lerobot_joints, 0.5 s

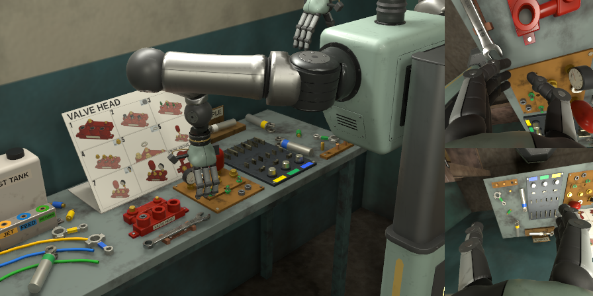R joints 151 36 -132 110 -74 43 62, 476 -241 396, 0 0 -100, 0 100 0, 126, tips 0 -75 145, 23 74 147, 0 74 147, -23 74 147. L joints 98 48 -121 114 -66 -4 -45, 446 258 62, -3 1 -100, 95 -32 -3, 28, tips 0 23 145, 23 -22 147, 0 -22 147, -23 -22 146. Torso joints 787. Base. Camera -693 1105 873, 70 -57 -43, -64 -77 -3
{"right_j1.pos": 151.0, "right_j2.pos": 35.7, "right_j3.pos": -132.4, "right_j4.pos": 110.2, "right_j5.pos": -74.3, "right_j6.pos": 43.1, "right_j7.pos": 62.2, "right_grip.pos": 100, "right_thumb_x.pos": 0.0, "right_thumb_y.pos": -75.3, "right_thumb_z.pos": 145.1, "right_index_x.pos": 23.0, "right_index_y.pos": 73.7, "right_index_z.pos": 146.7, "right_middle_x.pos": 0.0, "right_middle_y.pos": 73.7, "right_middle_z.pos": 146.7, "right_ring_x.pos": -23.0, "right_ring_y.pos": 73.7, "right_ring_z.pos": 146.7, "left_j1.pos": 98.2, "left_j2.pos": 47.9, "left_j3.pos": -120.7, "left_j4.pos": 114.0, "left_j5.pos": -66.4, "left_j6.pos": -3.6, "left_j7.pos": -44.8, "left_grip.pos": 22, "left_thumb_x.pos": 0.0, "left_thumb_y.pos": 23.4, "left_thumb_z.pos": 144.9, "left_index_x.pos": 23.0, "left_index_y.pos": -22.0, "left_index_z.pos": 146.5, "left_middle_x.pos": 0.0, "left_middle_y.pos": -21.8, "left_middle_z.pos": 146.7, "left_ring_x.pos": -23.0, "left_ring_y.pos": -22.1, "left_ring_z.pos": 146.3, "t1.pos": 787.2, "forward.pos": 0.0, "left.pos": 0.0, "turn_left.pos": 0.0}

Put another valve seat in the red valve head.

{"right_j1.pos": 151.2, "right_j2.pos": 35.6, "right_j3.pos": -132.4, "right_j4.pos": 110.1, "right_j5.pos": -74.4, "right_j6.pos": 43.3, "right_j7.pos": 62.0, "right_grip.pos": 100, "right_thumb_x.pos": 0.0, "right_thumb_y.pos": -75.3, "right_thumb_z.pos": 145.1, "right_index_x.pos": 23.0, "right_index_y.pos": 73.6, "right_index_z.pos": 146.8, "right_middle_x.pos": 0.0, "right_middle_y.pos": 73.6, "right_middle_z.pos": 146.8, "right_ring_x.pos": -23.0, "right_ring_y.pos": 73.6, "right_ring_z.pos": 146.8, "left_j1.pos": 94.6, "left_j2.pos": 30.6, "left_j3.pos": -116.8, "left_j4.pos": 114.3, "left_j5.pos": -66.5, "left_j6.pos": -4.7, "left_j7.pos": -35.3, "left_grip.pos": 22, "left_thumb_x.pos": 0.0, "left_thumb_y.pos": 23.6, "left_thumb_z.pos": 144.8, "left_index_x.pos": 23.0, "left_index_y.pos": -22.2, "left_index_z.pos": 146.5, "left_middle_x.pos": 0.0, "left_middle_y.pos": -22.0, "left_middle_z.pos": 146.6, "left_ring_x.pos": -23.0, "left_ring_y.pos": -22.2, "left_ring_z.pos": 146.2, "t1.pos": 785.3, "forward.pos": 0.0, "left.pos": 0.0, "turn_left.pos": 0.0}
